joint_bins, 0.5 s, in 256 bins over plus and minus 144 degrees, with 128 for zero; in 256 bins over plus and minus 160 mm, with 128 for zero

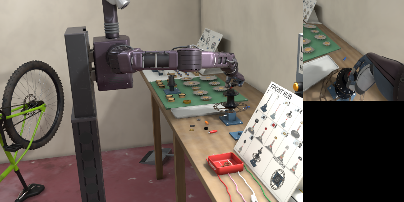R joints 97 45 -106 92 97 -36 30, 568 -86 163, -14 35 -93, 93 38 0, 5, tips 15 26 91, 15 49 92, 5 37 56, -8 35 50, -18 34 46. Torso joints 662. Base. Camera -22 -1746 673, 12 94 -30, 99 -15 -6

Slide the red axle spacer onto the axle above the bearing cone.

128 128 128 128 129 128 127 46 128 121 129 126 137 128 128 128 129 128 128 130 128 127 130 128 128 128 128
